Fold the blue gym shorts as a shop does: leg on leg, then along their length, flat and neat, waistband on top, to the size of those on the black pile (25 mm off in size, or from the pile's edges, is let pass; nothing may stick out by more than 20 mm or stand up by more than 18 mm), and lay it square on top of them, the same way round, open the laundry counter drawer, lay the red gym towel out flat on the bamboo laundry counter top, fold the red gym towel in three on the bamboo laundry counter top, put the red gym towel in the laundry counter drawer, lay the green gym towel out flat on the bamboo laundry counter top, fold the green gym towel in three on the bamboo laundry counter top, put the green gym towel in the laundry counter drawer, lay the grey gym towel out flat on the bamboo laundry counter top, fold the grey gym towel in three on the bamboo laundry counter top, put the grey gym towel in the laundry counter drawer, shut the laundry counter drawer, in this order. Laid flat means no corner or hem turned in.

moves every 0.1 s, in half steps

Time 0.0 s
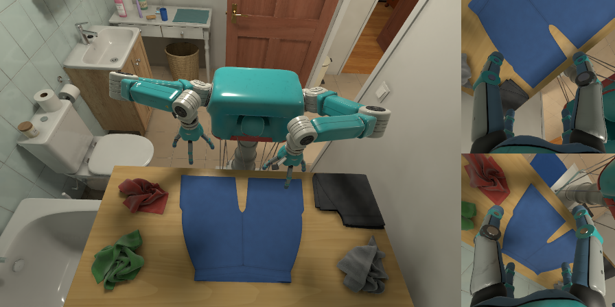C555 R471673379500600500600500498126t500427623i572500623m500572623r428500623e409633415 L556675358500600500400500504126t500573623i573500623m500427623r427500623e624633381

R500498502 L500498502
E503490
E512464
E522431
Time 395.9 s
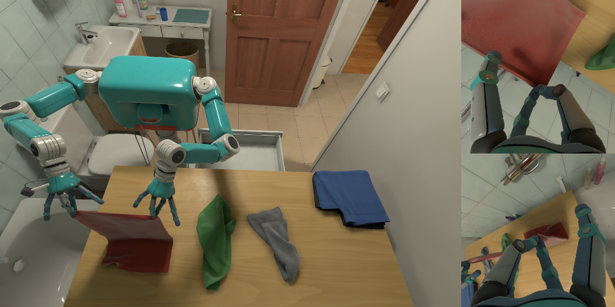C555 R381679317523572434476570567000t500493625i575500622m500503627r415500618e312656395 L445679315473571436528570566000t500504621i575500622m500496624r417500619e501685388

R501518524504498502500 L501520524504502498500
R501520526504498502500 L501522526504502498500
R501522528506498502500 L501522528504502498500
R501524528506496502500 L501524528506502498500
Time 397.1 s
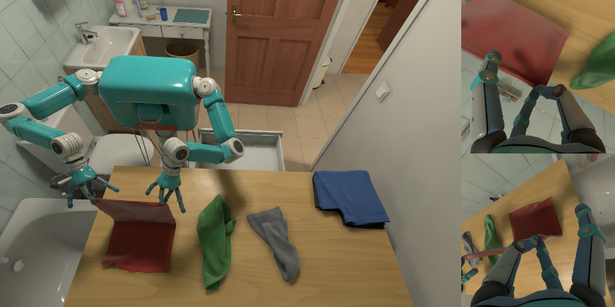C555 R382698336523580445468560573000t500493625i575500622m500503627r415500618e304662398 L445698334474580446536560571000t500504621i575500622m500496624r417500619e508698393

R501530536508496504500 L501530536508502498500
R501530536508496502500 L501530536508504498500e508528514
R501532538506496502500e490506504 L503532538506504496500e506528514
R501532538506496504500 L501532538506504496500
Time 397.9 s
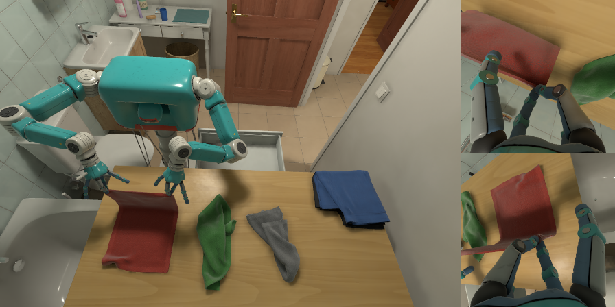C555 R382714352523586455462551577000t500493625i575500622m500503627r415500618e301666399 L446714350475586456543551575000t500504621i575500622m500496624r417500619e513708400

R503532538504496502500 L501532540506504496500e507528518
R501534538504494502500 L501532540504506498500
R501534540504492502500 L501534540502508498500
R501534540502492502500 L501534540502506498500
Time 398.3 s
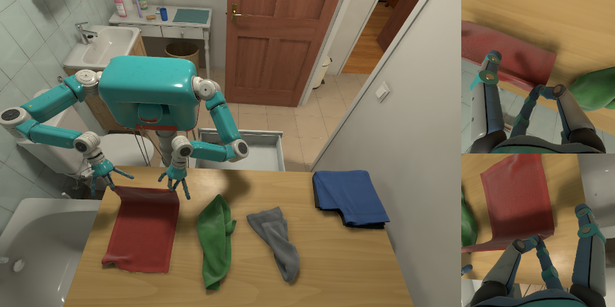C555 R383722360524588458457548577000t500493625i575500622m500503627r415500618e300670400 L446722358475588459547548574000t500504621i575500622m500496624r417500619e515714404

R501532540502494502500 L501534540504506498500
R499534540502494502500 L501534538504506498500
R501532538504494502500 L501532538502506498500e511526528
R501532538504494502500 L501532540502508498500
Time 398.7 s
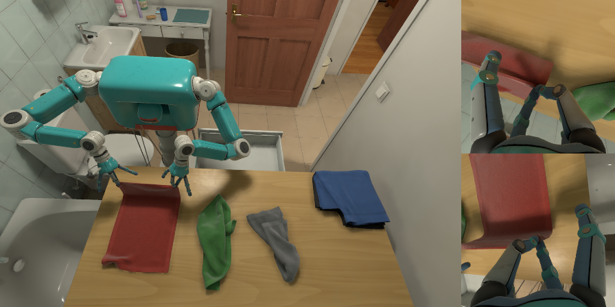C555 R383730368524589461453546576000t500493625i575500622m500503627r415500618e298674401 L446730367474589462551546573000t500504621i575500622m500496624r417500619e518719409

R501532540502494502500 L501532540504508498500
R501532540502494502500 L501532538504506498500
R501530538502494502500 L501530536502506500500
R501528538502494502500 L501528538502506500500
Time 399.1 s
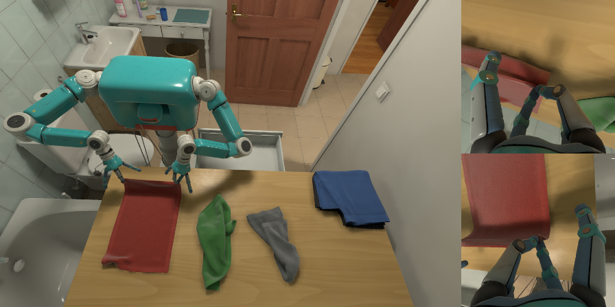C555 R383738377525590464449544574000t500493625i575500622m500503627r415500618e298678401 L447737375473590465555544571000t500504621i575500622m500496624r417500619e521723415

R501528538504494502500 L501528538502506498500e509520526
R501526536502494502500 L501526538502504498500e507520526
R501526536502496500500 L501526538502504498500e507518528
R503524538 L501524536e509516528
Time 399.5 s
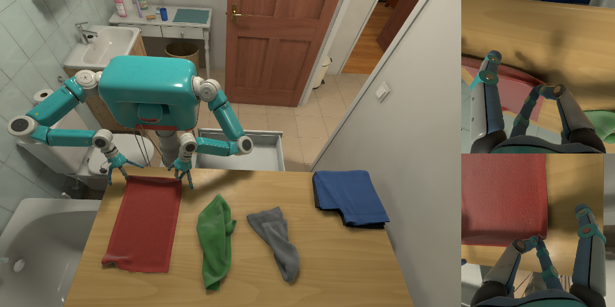C555 R383744384525591466446542573000t500493625i575500622m500503627r415500618e298683402 L447744383473591467558542570000t500504621i575500622m500496624r417500619e522727421

R501524538 L501524536
R501522536 L501522536
R501520534 L501520536
R501518534 L501518532
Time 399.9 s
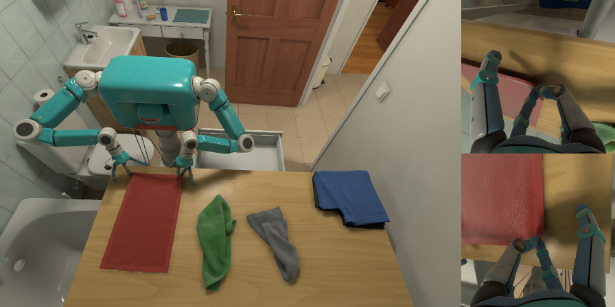C555 R383749392526591466447542573000t500493625i575500622m500503627r415500618e298688402 L447749390473591467558542570000t500504621i575500622m500496624r417500619e524730427

R501516532 L501516532
R501514530 L501514532
R501514532 L501514532e503516528
R501510528 L497508526498502500500e458566567
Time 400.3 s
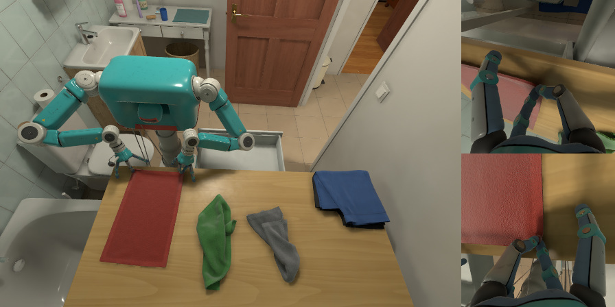C555 R384753399526591466447542573000t500493625i575500622m500503627r415500618e299693403 L447753397473591467558542569000t500504621i575500622m500496624r417500619e526732432

R501506524 L497506520e393614619
R501506522 L501508518502500500500e362608634
R500502514 L502506514e402556585
L502502506500498498500e463518531
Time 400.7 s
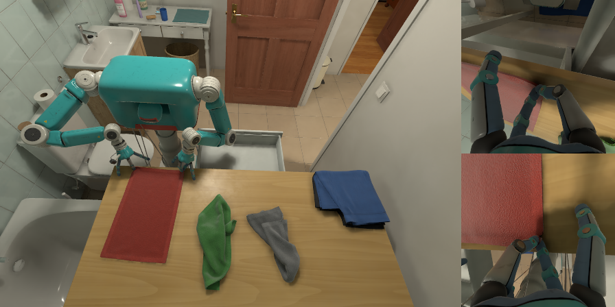C555 R384754402526591466447542573000t500493625i575500622m500503627r415500618e300696403 L447754400473591468558542570000t500504621i575500622m500496624r417500619e503751455

hold
R500498500 L500498500
hold
hold
R500498500
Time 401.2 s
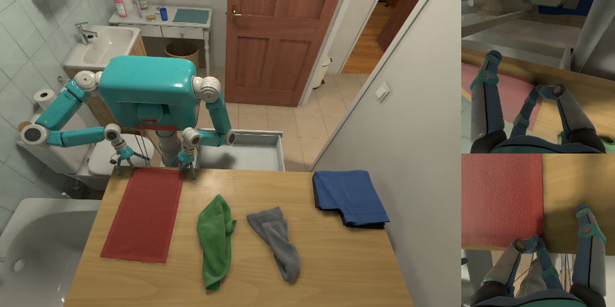C555 R384754402525591466446542573000t500493625i575500622m500503627r415500618e300696403 L447754400473591467558542570000t500504621i575500622m500496624r417500619e502752455

R500498498
hold
R500498500
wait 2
R500498504502500502500 L502496502504498498500
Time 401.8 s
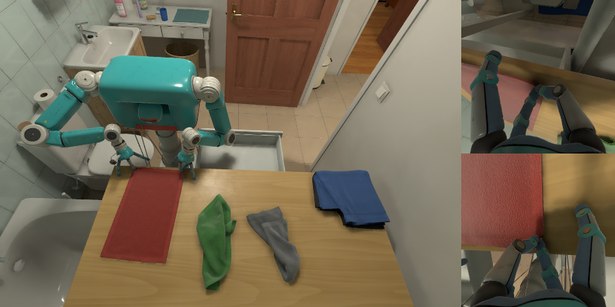C555 R384754402525591466446542573000t500493625i575500622m500503627r415500618e300696403 L447754400473591467558542570000t500504621i575500622m500496624r417500619e502752455

R498498504504500504500 L502496504506496496500e505494480
R498498504504500506500 L502498502508494494500e509492472
R498498504506500506500 L502498502510494494500e511490466
R496498504506500506500 L502498500510494494500e529478449
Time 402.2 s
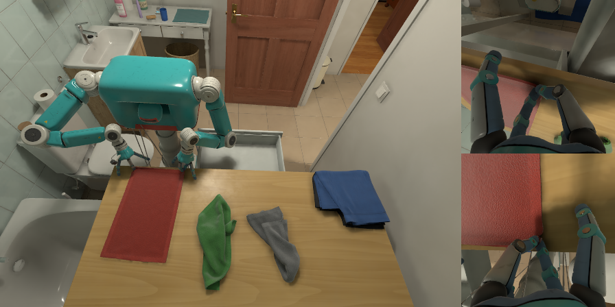C555 R383754402522593470445538575000t500493625i575500622m500503627r415500618e301695402 L448754400478593472557536574000t500503621i575500622m500496624r417500619e504750450

R496498506506500506500 L502498500510494494500e548466435
R498498506506500506500 L504498500510494492500e544462437
R498498504506500504500m500461469 L506498502510494492500e530466447
R496498504506500504500 L504498502510494494500e521472459
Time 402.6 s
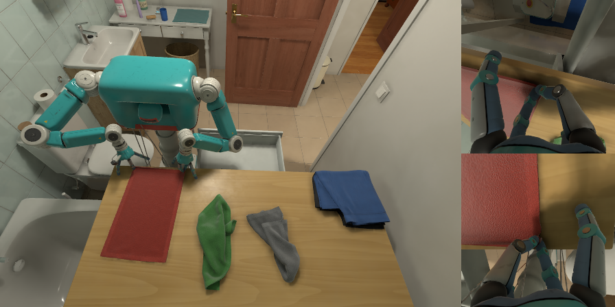C555 R383754403519595474444532576000t500493625i575500622m500503626r415500618e302694401 L448754400484596478555527579000t500503621i575500622m500496624r417500619e512743437

R496498506506500504500 L504498502508494496500e515478468
R496498504
L504498500502500498500
hold
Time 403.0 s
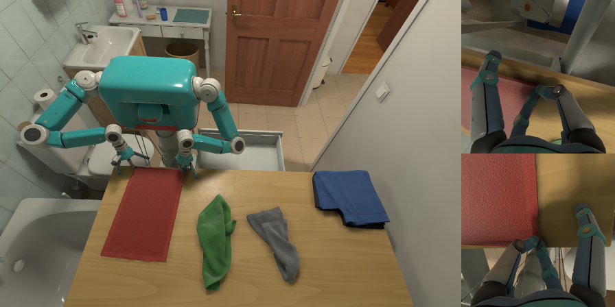C555 R383754404518596476443530577000t500493625i575500622m500502626r415500618e303693401 L448754401487597481554523581000t500503621i575500622m500496624r417500619e514740432

hold
R500498502 L500498502500500500500
hold
hold
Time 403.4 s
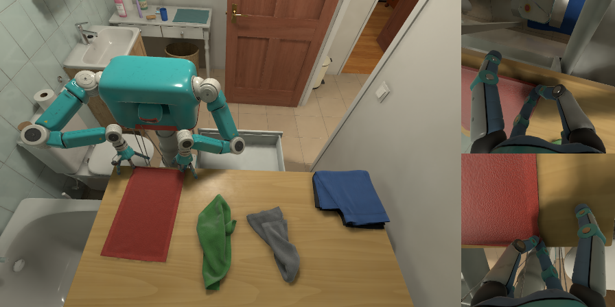C555 R383754404517596476443529577000t500493625i575500622m500502626r415500618e303694401 L448754401486597482554523581000t500503621i575500622m500496624r417500619e514740432

R498498500
R500498502 L500498502
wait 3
Lr498500498
Rt500523484i502500499m500466475r499500499 Lt500486489i503500499m500527477r496500497
Rt500508492i510500495m500486489r496500497 Lt500499497i511500494m500510490
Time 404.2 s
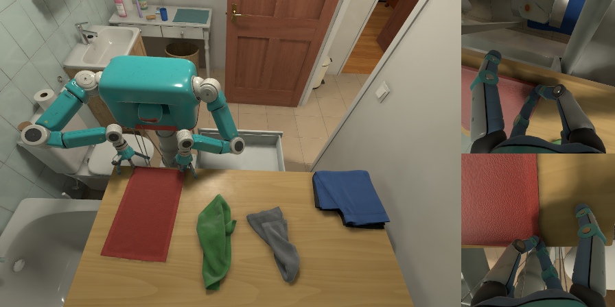C555 R383754404517596476443529577000t500493625i576500621m500502626r415500618e304694400 L448754401487597481554523581000t500503621i577500621m500496624r418500619e513740432

Rt500491497i515500491m500513498r490500492 Lt500513501i513500493m500490498r490500493
Rt500487498i515500491m500521498 Lt500517503i515500491m500484500r485500488
Rt500486499i511500492m500521495 Lt500518503i513500491m500482500
Rt500491500i508500493m500515498r494500495 Lt500510502i509500493m500487501r492500493
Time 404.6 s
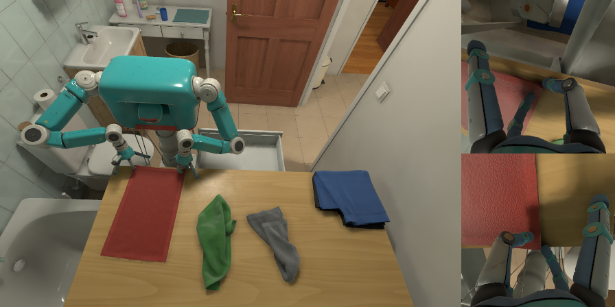C555 R383754404517596476443529577026t500480623i592500612m500519622r409500613e303694400 L448754401487597481554523581025t500520623i593500611m500482622r407500612e513740432

Rt500497500i505500496m500505499r494500495 Lt500503501m500495501r494500495
Lt500499500r497500497
Rt500501500m500499501r497500497 Lr497500497
hold
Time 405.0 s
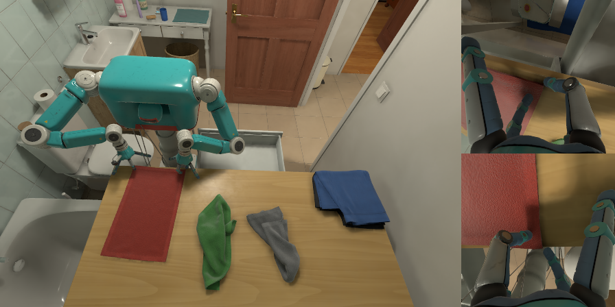C555 R383754404517596476443529577030t500478623i597500608m500521623r404500609e303694400 L448754401487597481554523581029t500521623i596500609m500479623r406500611e513740432

Lr497500497
hold
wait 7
R496488498502498502500 L502488498e509484482
R494478496504496504500 L504478496502500498500e517470462
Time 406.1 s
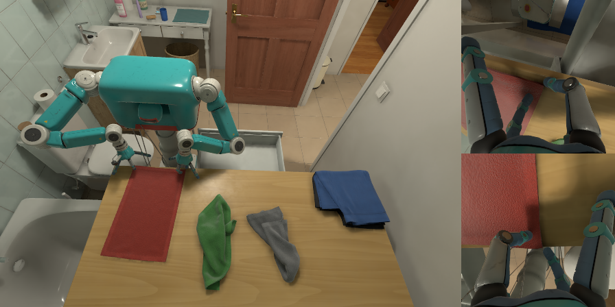C555 R383754404517596477443528577029t500479623i596500608m500521623r404500608e303693400 L448754400487597481554523581028t500521623i596500609m500479623r406500611e514739430

R496472496506496504500 L504472496504502496500e515462454
R498470498506496504500 L504470498504502496500e513460452
R498466496506496506500 L502466498504502496500e511458452
R498466496506496506500 L502466496506502496500e507458454
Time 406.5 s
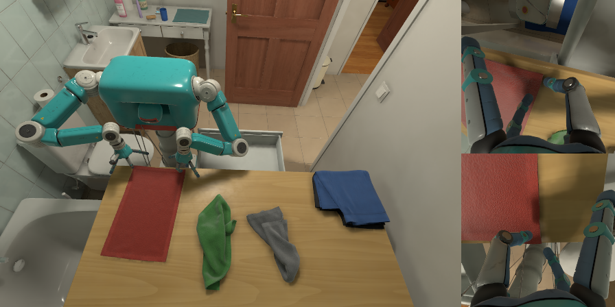C555 R382748403514597482439523576029t500479623i596500608m500521623r404500608e303686399 L449748400490598484556519581028t500521623i596500609m500479623r406500611e517730420

R498466496506496506500 L502466494506504496500e505458458
R498468498506496504500 L500468496e503462464
R498470498506496504500 L500470498502502498500e503466470
R500474498504498504500 L500474498504502498500e501472476
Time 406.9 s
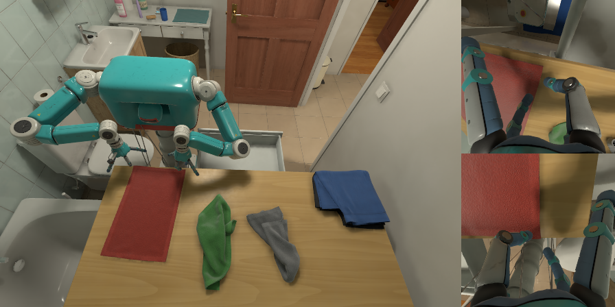C555 R381741402511599487436517575029t500479623i596500608m500521623r404500608e304680398 L449741399492599487558515580028t500521623i596500609m500479623r406500611e518722412

R500484500 L500484500e500484488
hold
hold
hold
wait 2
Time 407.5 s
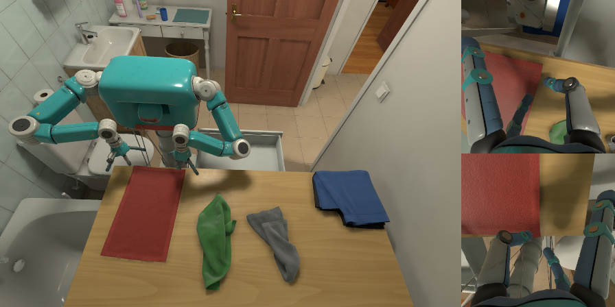C555 R381739402510599488436516575029t500479623i596500608m500521623r404500608e304679397 L449739398492599489559514580028t500521623i596500609m500479623r406500611e518719410

L500498500
L500498498
hold
hold
hold
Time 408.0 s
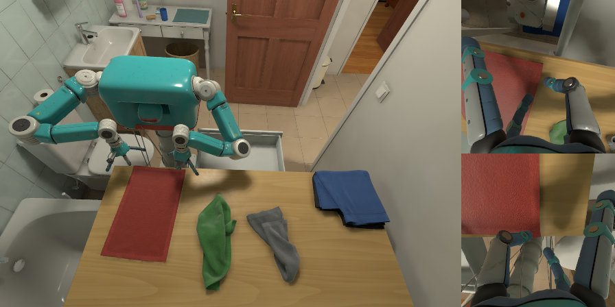C555 R381739402510599488436516575029t500479623i596500608m500521623r404500608e304679397 L449740398492599489559514580028t500521623i596500609m500479623r406500611e518719410

Le510482492
Le523450479
Le531426471
Le529418471
